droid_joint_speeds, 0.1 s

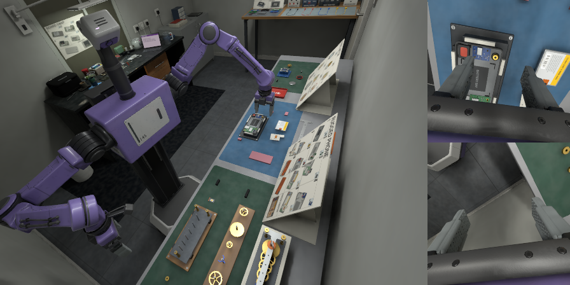R joints 148 99 43 127 43 130 -91, 368 -390 142, 0 0 -100, 97 -25 1, 94. L joints 154 34 -23 99 -11 -52 -87, 432 511 76, 0 0 -100, 99 15 0, 71. Torso joints 712. Base. Camera 836 -328 801, -50 49 -71, 79 60 -14

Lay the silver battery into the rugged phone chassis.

[0.00, 0.01, 0.01, 0.00, -0.01, 0.01, -0.01, 0.00, -0.70, -0.02, 0.52, -0.92, 0.29, -0.46, 0.13, 0.16, 0.000, 0.000, 0.000, 0.00]
